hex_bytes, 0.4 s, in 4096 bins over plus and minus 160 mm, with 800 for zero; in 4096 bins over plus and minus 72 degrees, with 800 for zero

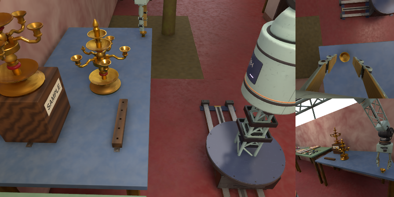R -35 698 1554, 0 100 0, -24 0 -97, 72. Base. Camera 784, 0 67 74, 100 0 0

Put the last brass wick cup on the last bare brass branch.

8037F99A47F87FA800971800800800
